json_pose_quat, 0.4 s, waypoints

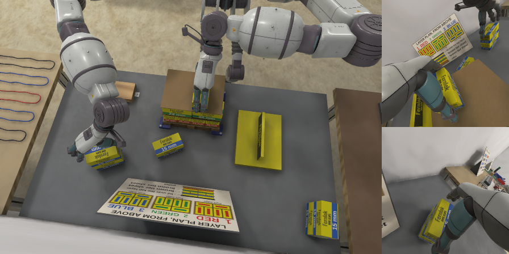R 828 -489 134, -1 0 -100, 39 -92 0, 119, tips 21 -23 147, 30 137 151, 6 139 149. L 596 -119 218, 0 0 -100, -100 6 0, 119, tips 21 13 152, 30 -132 152, 6 -124 155. Camera 1075 -135 1037, -38 -2 -93, -6 100 1
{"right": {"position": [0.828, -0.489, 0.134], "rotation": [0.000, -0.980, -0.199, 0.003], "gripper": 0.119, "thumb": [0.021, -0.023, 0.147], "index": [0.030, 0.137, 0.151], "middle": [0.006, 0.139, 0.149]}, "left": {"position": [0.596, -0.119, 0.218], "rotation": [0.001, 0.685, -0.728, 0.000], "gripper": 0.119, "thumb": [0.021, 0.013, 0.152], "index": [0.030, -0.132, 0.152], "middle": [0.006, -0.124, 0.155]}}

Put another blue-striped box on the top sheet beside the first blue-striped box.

{"right": {"position": [0.828, -0.490, 0.104], "rotation": [-0.004, -0.979, -0.203, 0.000], "index": [0.030, 0.142, 0.147]}, "left": {"position": [0.597, -0.119, 0.218], "gripper": 0.106, "thumb": [0.022, -0.017, 0.156], "index": [0.029, -0.111, 0.157], "middle": [0.006, -0.112, 0.156]}}
